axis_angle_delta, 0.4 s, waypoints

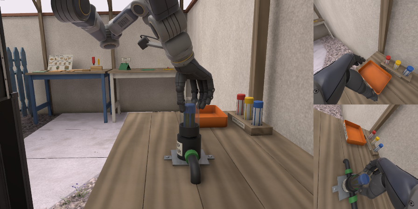R 455 -5 1007, -1 -1 -100, 65 76 -1, 46, tips 15 17 124, 22 78 125, 4 78 126, -12 70 122, -28 73 109. L 469 317 1145, 43 -21 -88, -43 -90 0, 96, tips 15 12 123, 21 -106 124, 4 -106 125, -13 -107 122, -28 -104 102. Base. Camera 371 -661 1156, -1 98 -22, 100 0 -2

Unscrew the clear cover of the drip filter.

right position: 0.2 0.1 0.1; rotation: 0.01 -0.03 1.00 12.3; gripper: 3.1; thumb: 0.2 2.7 -0.7; index: -0.1 -1.7 -0.3; middle: 0.0 -1.1 -0.2; ring: 0.0 0.0 0.0; little: 0.0 0.0 0.0
left position: 0.0 0.1 0.0; rotation: -0.64 -0.77 -0.04 0.1
base: 0.0 0.0 0.0
